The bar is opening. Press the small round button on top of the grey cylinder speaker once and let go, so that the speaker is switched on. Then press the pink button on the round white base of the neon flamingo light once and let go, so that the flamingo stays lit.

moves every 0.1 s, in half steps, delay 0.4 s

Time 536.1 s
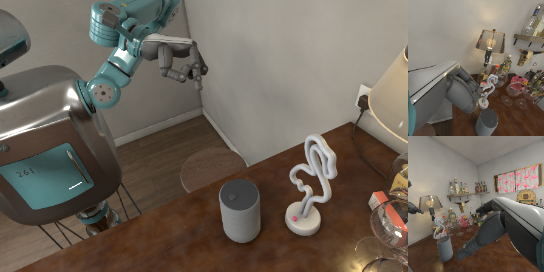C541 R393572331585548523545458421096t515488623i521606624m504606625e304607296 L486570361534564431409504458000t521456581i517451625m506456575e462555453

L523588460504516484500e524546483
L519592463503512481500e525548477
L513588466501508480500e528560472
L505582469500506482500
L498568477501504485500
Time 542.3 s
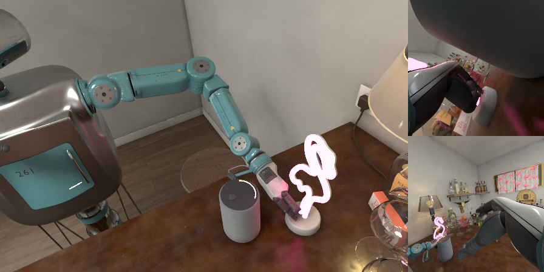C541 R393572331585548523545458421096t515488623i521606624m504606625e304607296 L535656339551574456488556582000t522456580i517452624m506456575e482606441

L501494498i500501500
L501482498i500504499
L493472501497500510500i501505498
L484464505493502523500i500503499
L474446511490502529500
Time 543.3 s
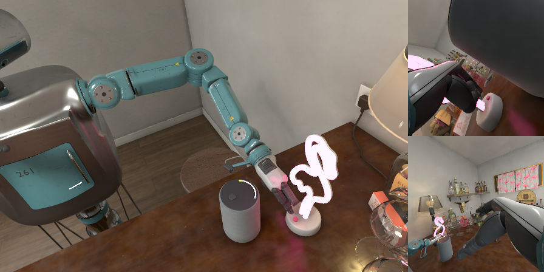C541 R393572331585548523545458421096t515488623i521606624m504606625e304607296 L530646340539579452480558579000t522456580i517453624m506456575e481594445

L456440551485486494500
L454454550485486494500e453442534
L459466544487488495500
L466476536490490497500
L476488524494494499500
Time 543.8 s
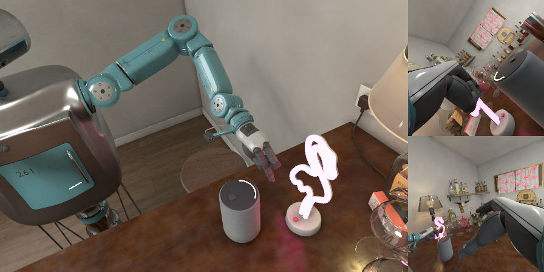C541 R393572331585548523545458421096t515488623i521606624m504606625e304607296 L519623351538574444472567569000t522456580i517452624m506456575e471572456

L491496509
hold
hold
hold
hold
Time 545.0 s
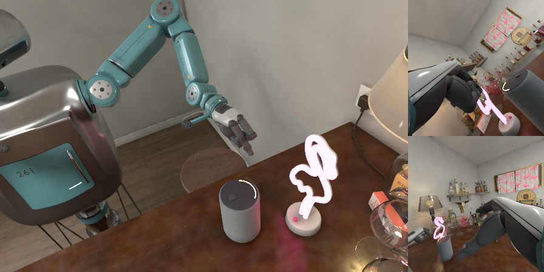C541 R393572331585548523545458421096t515488623i521606624m504606625e304607296 L511616360545567441468574559000t521455583i517450625m506456576e463565462

Lt500509499i501494498m500488499
Lt500504499m500495499
hold
hold
hold
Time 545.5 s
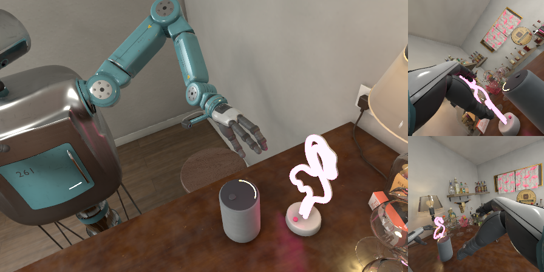C541 R393572331585548523545458421096t515488623i521606624m504606625e304607296 L511616360545567441468574559095t516508624i520398626m504399626e463565462

hold
hold
hold
hold
hold
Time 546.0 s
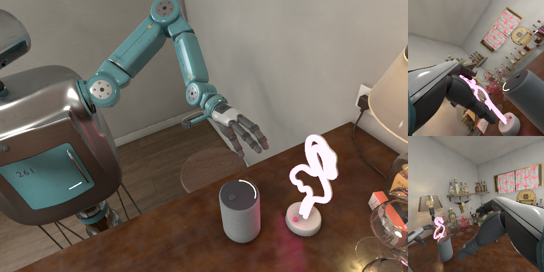C541 R393572331585548523545458421096t515488623i521606624m504606625e304607296 L511616360545567441468574559096t516512623i521395624m504394625e463565462

hold
hold
hold
hold
hold
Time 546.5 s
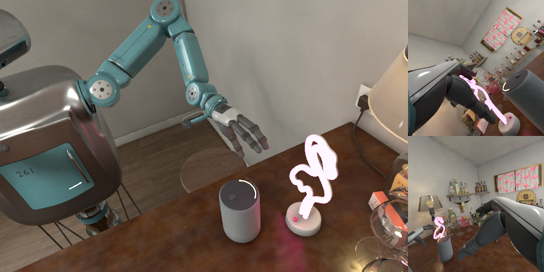C541 R393572331585548523545458421096t515488623i521606624m504606625e304607296 L511616360545567441468574559096t515512623i521394624m504394625e463565462

done
